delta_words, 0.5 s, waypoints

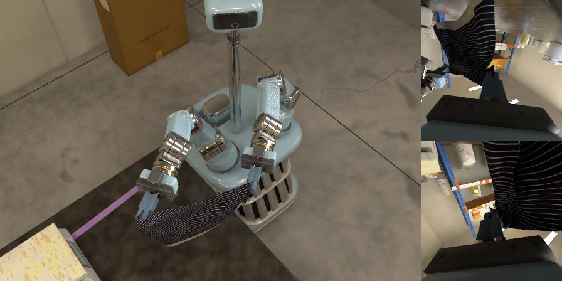R -231 1056 555, -33 0 -94, 94 0 -33, 4. L 47 1171 700, -28 0 -96, 96 0 -28, 2. Camera 2250, -5 80 60, 100 6 0

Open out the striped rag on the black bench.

R right 6 down 3 away 3 tipaway 5 ccw 1 tipleft 14 close 1 L right 3 down 1 tipaway 0 open 1
